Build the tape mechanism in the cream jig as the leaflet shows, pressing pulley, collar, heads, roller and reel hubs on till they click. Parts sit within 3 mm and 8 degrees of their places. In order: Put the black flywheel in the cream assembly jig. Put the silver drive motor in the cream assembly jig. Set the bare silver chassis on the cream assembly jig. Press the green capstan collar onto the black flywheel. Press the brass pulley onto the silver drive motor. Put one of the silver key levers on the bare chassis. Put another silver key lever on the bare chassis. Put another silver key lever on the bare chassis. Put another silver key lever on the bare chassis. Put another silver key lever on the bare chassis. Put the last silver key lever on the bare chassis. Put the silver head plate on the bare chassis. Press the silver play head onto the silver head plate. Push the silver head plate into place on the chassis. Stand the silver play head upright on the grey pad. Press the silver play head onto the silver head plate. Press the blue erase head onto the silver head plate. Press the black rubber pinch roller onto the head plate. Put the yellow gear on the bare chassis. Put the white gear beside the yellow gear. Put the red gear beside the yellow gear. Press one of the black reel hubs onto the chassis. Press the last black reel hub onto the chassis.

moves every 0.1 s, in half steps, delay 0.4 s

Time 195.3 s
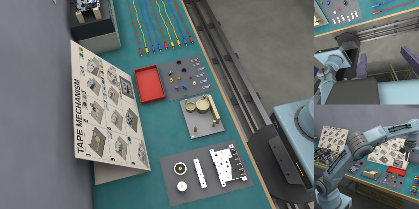C559 R537623435500600500482500598072e611584403

hold
R498504489
R493512472
R485522448
R477530425500500500477
R473534407
R472536399
R471538395
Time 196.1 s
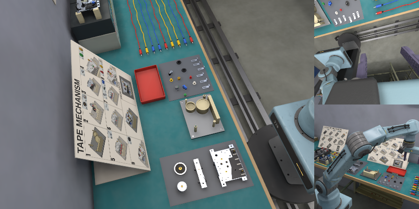C559 R536625431500600500482500598072e611583402

R470540391
R469538393
R470538391
R471540395
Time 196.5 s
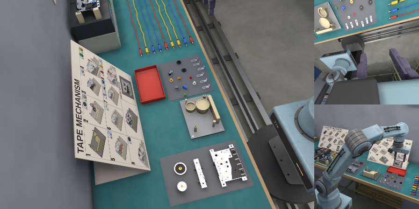C559 R530633411500600500482500598049e611581399

R469542393
R469540394
R470540397
R469542393
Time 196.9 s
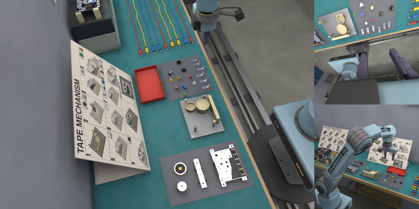C559 R523641387500600500482500598049e605580396

R469542393
R469542394
R469546394
R471546395
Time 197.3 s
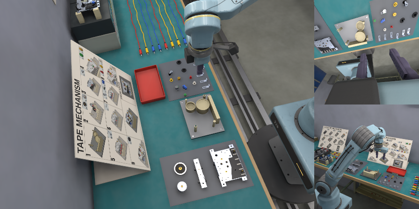C559 R516651364500600500482500598049e593582392

R471546395
R470546397
R472548399
R472552401500502502500
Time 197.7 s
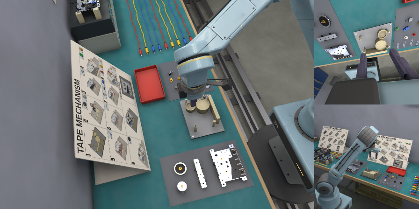C559 R509662338500600500482500598049e572587383

R471556403
R474556412
R479552427
R487546451
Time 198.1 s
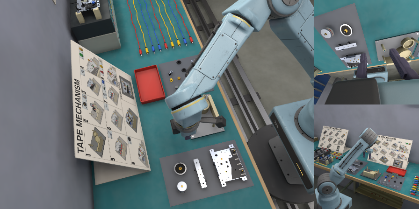C559 R502672316500600500483500599049e556595371

R491538470
R496524487
R499510496
hold
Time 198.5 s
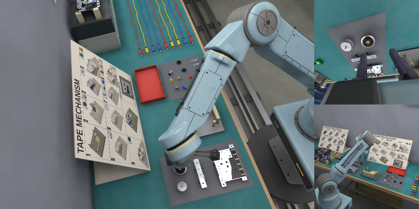C559 R498683301500600500483500599049e547603362

hold
R500502500
R502514500
R502526498
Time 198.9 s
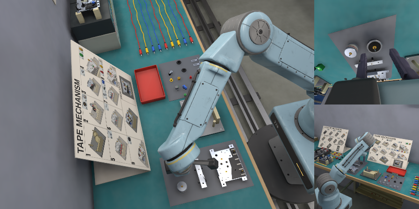C559 R497687298499600500483500599049e543606358

R502532498500502500500
R502532498
R502526500
R500516500
R500508502
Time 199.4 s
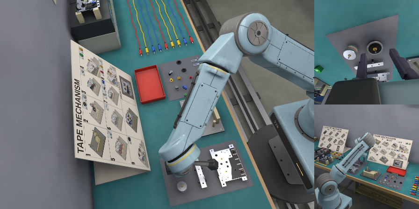C559 R497690298499600500483500599049e542608359

R499502504
R499500504
hold
R500500500500500500486
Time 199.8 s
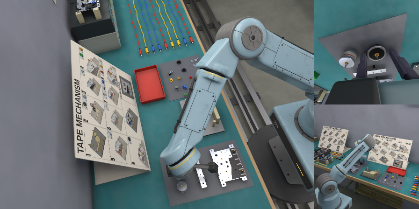C559 R498696298499600500484500599049e540611358

hold
hold
hold
hold
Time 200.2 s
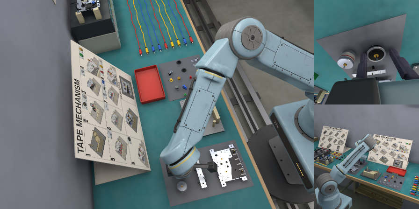C559 R498696298499600500484500599049e540611359

hold
R500498500500500500490
R500484500
R501466504
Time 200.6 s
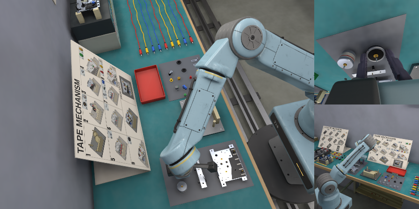C559 R498696298499600500484500599040e540611359

R508450520
R519442542500498500500
R530450571500496500500
R538464589500494498500
R541476597500494498500
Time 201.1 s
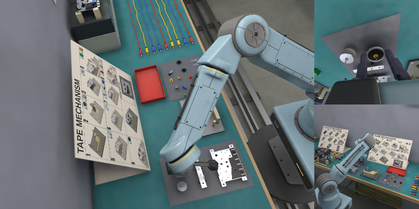C559 R498691299499600500484500599040e542609359

R543484598500494498500
R544494600500494500500
R542500599500494500500
R543504598500494498500
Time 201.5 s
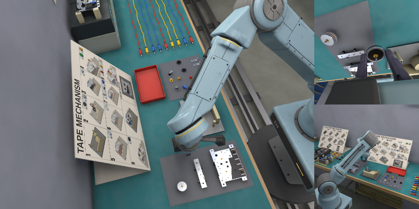C559 R505681315499600500481500598040e552600370

R540508593500494498500
R534512580500494500500
R527518564
R518520544500498500500
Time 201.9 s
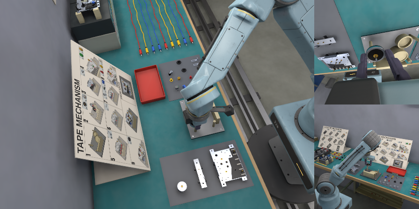C559 R514680336500600500477500597040e566594385

R512520525
R506512511
hold
hold
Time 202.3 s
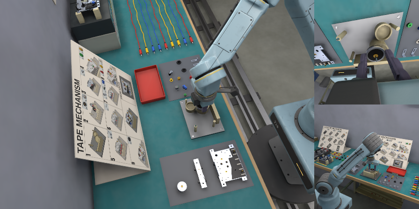C559 R522684353500600500473500596040e578593397

hold
R500502500
R500504500
R500506498
R500508498
hold
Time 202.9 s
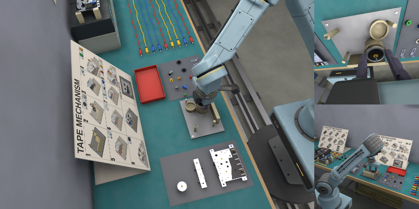C559 R522685355500600500473500596040e578593398

hold
hold
R500500500500498500515
R500500500500498500505
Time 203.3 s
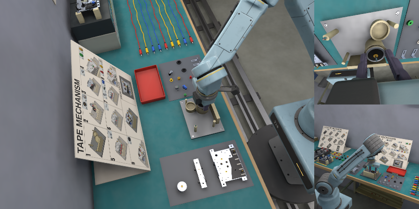C559 R522687355500600500473500596040e577594398

hold
hold
hold
R500496500
R498486498
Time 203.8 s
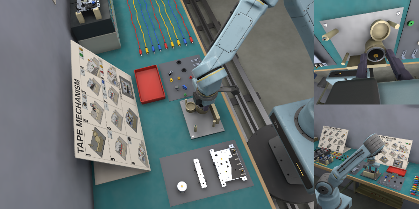C559 R522687354500600500472500596045e577594398

R497468493500502500500
R491458474500504500500
R480458443500508500500
R468466413500512500493
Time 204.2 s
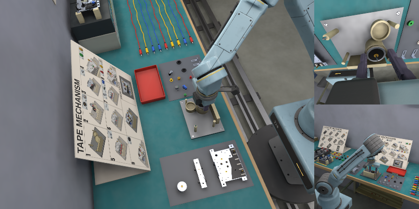C559 R522686354500600500472500596045e577594398

R463478393500516498500
R460492387500518498500
R461500385500516500500
R460506387500516502500
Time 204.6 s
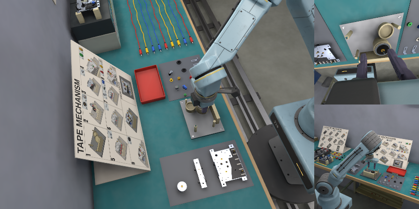C559 R519678346500600500476500597045e577591394

R459512382500518502500
R460518387500516500500
R462520389500516500500
R464524398500516500500
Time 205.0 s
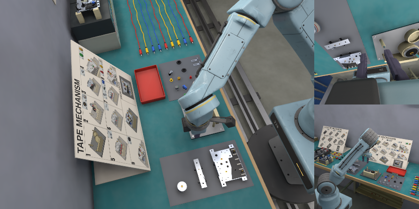C559 R509676318500600500490500600038e559594374

R470526411500512502500
R477526437500508502500e464542455
R483526458498506500500e470540476
R490522480498504500500e482524488
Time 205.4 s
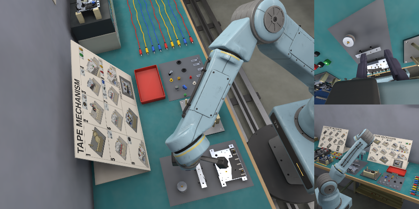C559 R502680297500600501502499600038e549600360

Re495508495
R500502498
hold
hold
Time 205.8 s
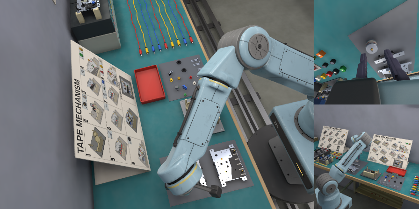C559 R497686284501600500508500600038e540609349

R500512500
R500524500500502500500
R500528500
R500520500
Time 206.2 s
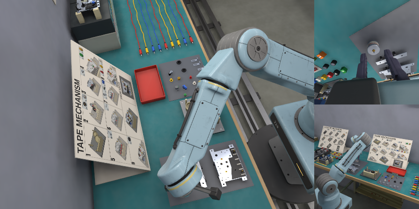C559 R497686284500600500508500600038e540610348

R500512502
R501504504
hold
hold
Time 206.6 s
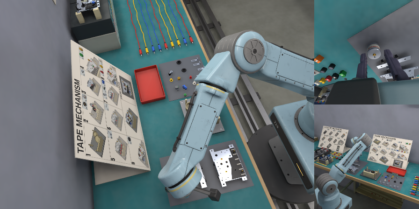C559 R497691284500600500509500600038e538612348

R500500500500500500486
hold
hold
hold
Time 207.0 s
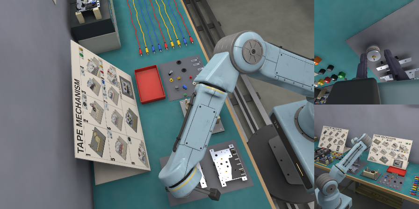C559 R497692284500600500509500600038e538612349

hold
hold
R500498500500500500490
R500484500
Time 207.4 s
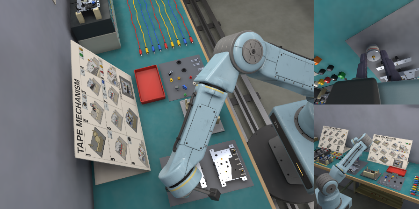C559 R497692284500600500509500600030e538612349

R501466506
R505454527
R508450554500502500500
R512456579
R517466597500502500500
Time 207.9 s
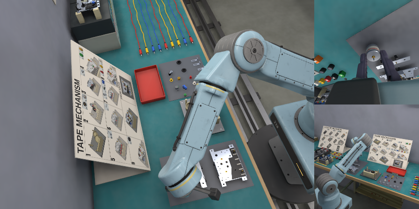C559 R497688285500600500509500600029e539610349

R519474605500504500500
R519480607
R517488605
R516492609502502498500
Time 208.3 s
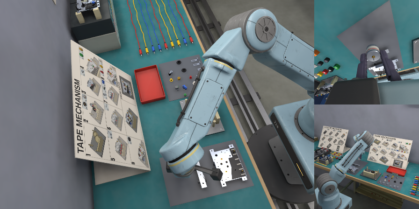C559 R499680298500600500510500599029e545604357

R517496607502504498500
R517500605500504500500
R517508603
R516514599500502500500
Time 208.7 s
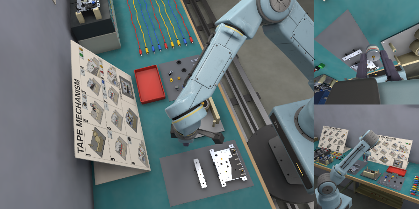C559 R503676321500600500512500599029e556597374

R515522584
R511528563500502500500
R505532540
R504528521
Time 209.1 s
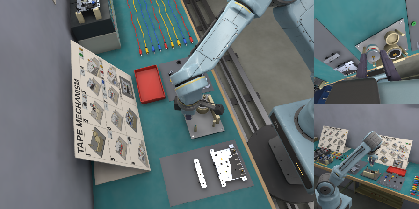C559 R508677347500600500514500599029e569595391

R503516507
hold
hold
hold
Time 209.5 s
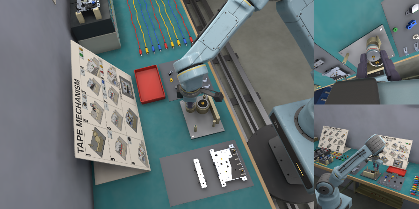C559 R509683356500600500515500599029e571597396

R498502500500502498500
R500506500
R500510500498500498500
R500510500
R500510500
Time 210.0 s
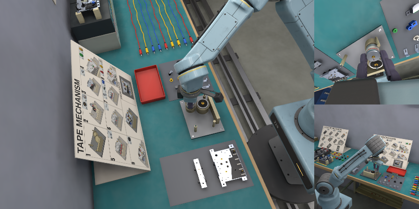C559 R510684357500600500515500599029e571597397

R500510500
hold
hold
R500502500500500500515
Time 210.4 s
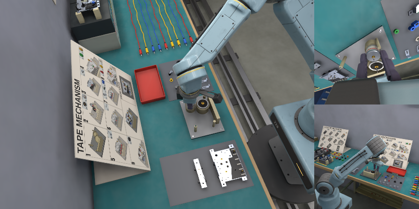C559 R510687357501600499516501599029e570599397

R500502500500500500504
hold
hold
hold
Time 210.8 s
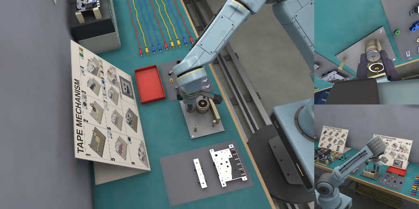C559 R510687357501600499516500599029e569599397

R500498500
R500492500
R500476498
R501464494500504500500
R507468471500518500500
